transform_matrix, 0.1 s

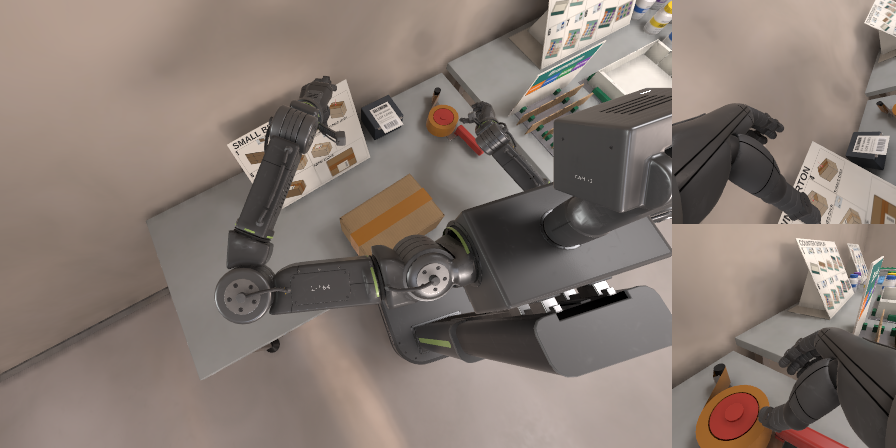R 547 -209 146, 66 24 -71, 43 -89 10, 47, tips 12 10 104, 17 70 105, 3 70 105, -10 71 103, -23 68 93. L 477 269 461, 30 -17 -94, -81 47 -34, 81, tips 13 10 103, 18 -89 104, 4 -89 105, -11 -90 102, -24 -88 86. Base. Camera 0 348 1061, 33 -2 -95, -29 -95 -8
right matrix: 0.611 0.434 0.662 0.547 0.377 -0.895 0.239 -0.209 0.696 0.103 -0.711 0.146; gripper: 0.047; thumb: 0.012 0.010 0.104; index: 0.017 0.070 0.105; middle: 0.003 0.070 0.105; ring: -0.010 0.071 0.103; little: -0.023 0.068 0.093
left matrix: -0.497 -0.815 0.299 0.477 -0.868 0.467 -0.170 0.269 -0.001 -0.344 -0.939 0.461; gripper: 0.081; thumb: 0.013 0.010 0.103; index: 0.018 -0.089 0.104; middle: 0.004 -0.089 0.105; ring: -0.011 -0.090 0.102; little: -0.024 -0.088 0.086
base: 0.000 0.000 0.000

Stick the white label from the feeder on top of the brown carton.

right matrix: 0.403 0.615 0.677 0.553 0.665 -0.706 0.245 -0.158 0.629 0.351 -0.693 0.171; gripper: 0.041; thumb: 0.012 0.014 0.104; index: 0.017 0.067 0.105; middle: 0.003 0.066 0.105; ring: -0.010 0.066 0.103; little: -0.023 0.069 0.092
left matrix: -0.497 -0.815 0.299 0.477 -0.868 0.468 -0.169 0.269 -0.002 -0.343 -0.939 0.461; thumb: 0.013 0.010 0.104; index: 0.018 -0.088 0.104; middle: 0.004 -0.090 0.105
